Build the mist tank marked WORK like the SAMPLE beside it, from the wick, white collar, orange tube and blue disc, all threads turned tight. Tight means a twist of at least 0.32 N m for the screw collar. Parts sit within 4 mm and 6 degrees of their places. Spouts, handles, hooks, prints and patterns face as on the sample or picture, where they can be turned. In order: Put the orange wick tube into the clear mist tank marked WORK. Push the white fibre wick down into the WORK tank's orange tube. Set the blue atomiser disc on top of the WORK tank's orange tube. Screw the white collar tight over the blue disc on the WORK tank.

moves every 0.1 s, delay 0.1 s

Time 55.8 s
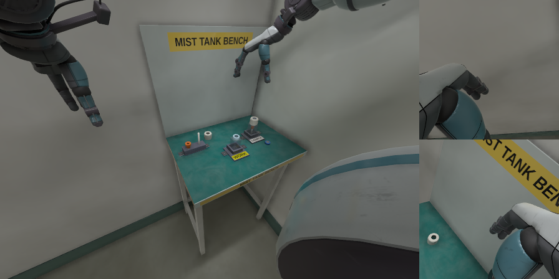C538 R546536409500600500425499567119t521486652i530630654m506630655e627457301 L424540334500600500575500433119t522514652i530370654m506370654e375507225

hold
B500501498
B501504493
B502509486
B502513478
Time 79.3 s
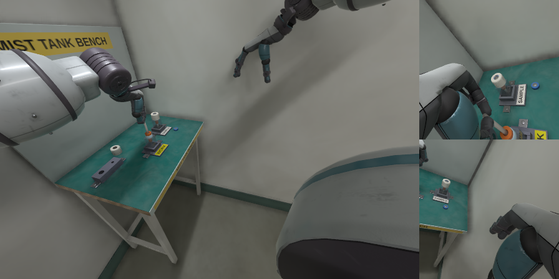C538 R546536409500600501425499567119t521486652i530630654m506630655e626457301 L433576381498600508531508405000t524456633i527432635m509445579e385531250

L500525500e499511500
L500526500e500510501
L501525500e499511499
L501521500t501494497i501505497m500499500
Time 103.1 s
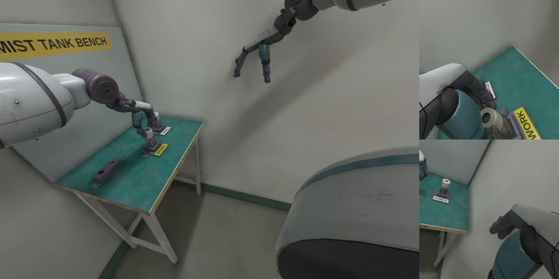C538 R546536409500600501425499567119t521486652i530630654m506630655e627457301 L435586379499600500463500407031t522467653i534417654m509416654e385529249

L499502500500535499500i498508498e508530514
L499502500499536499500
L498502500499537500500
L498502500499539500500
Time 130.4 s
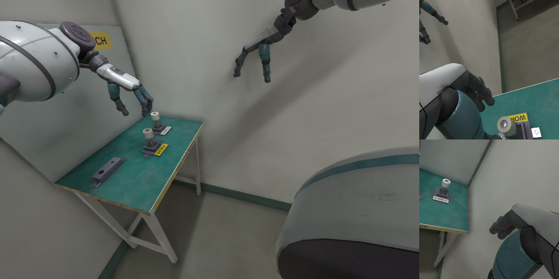C538 R547536409500600500425500567119t521486652i530630654m506630655e627458301 L429563379500600500400500494054t521479653i534405655m509405654e411525274

hold
hold
hold
hold
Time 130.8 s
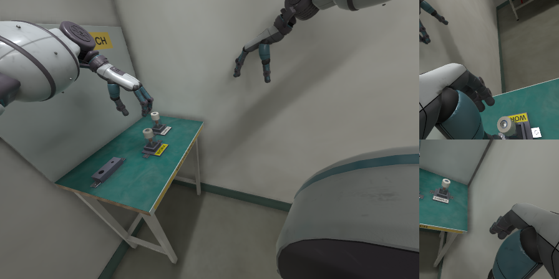C538 R547536409500600500425499567119t521486652i530630654m506630655e627458301 L429563379500600500400500494054t521479653i534405655m509405654e411525274

done
